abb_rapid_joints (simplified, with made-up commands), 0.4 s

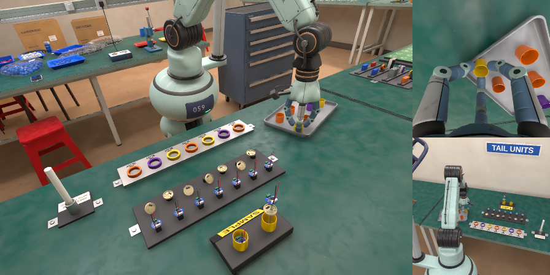R joints -12 31 101 -3 39 -111, 475 108 35, 1 0 -100, -59 81 -1, 26, tips 0 -21 147, 18 10 147, -18 10 147. Torso joints 227. Base. Camera 853 -441 439, -72 40 -57, 54 84 -9
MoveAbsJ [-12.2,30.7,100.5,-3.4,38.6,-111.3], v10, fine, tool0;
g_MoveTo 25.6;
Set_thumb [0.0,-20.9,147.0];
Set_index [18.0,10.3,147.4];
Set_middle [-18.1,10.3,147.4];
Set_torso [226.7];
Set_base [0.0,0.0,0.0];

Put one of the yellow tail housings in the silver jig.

MoveAbsJ [-12.2,29.4,100.5,-3.0,40.1,-111.4], v40, fine, tool0;
g_MoveTo 10.1;
Set_thumb [0.0,-19.5,146.1];
Set_index [13.9,8.3,145.5];
Set_middle [-13.9,8.3,145.5];
Set_base [0.1,0.0,0.0];
